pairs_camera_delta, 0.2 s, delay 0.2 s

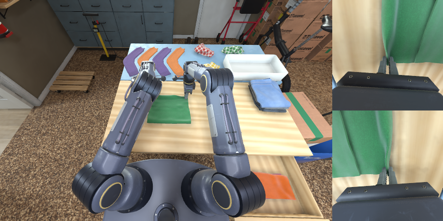R 136 -95 905, -1 65 76, 3 -76 65, 6. L -103 -99 908, -1 64 77, -3 77 -64, 7. Base. Camera 1528, 0 -54 -84

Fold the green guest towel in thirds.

R: position x=+0 y=-2 z=-35 rotation rx=+5.0 ry=+0.4 rz=-0.3 grip=+1 | L: position x=-1 y=-2 z=-35 rotation rx=+4.6 ry=+0.3 rz=-0.1 grip=+1 | base forward=+0 left=+0 turn_left=+0.0
